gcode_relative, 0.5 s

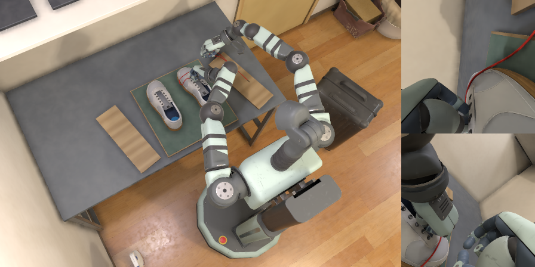R 644 -91 920, 4 30 -95, 25 92 30, 0, tips 15 31 90, 16 48 92, 6 36 63, -8 34 56. L 614 -2 840, 12 54 -83, -99 9 -9, 0, tips 11 -35 106, 14 -45 106, 5 -37 58, -8 -34 52. Base. Camera -35 455 2260, 26 -23 -94, -52 -85 6

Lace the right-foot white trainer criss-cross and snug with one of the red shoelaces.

T2 G91 G1 X-1.3 Y-2.0 Z2.8 A-8.8 B2.1 C-3.2 S0.1
